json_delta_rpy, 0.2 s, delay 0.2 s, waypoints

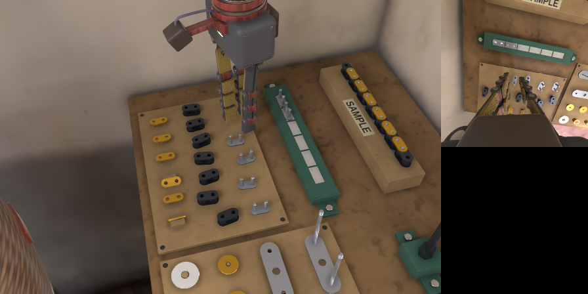R 536 -60 824, 0 0 -100, -22 -98 0, 23. Base. Camera 249 -407 1281, 37 53 -76, 78 -62 -6

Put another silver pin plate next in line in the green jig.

{"arm": {"position": {"x": -15.1, "y": 2.0, "z": -12.1}, "rotation": {"roll": 0.3, "pitch": 0.0, "yaw": -14.5}}, "base": {"forward": 0.5, "left": 0.0, "turn_left": 0.0}}
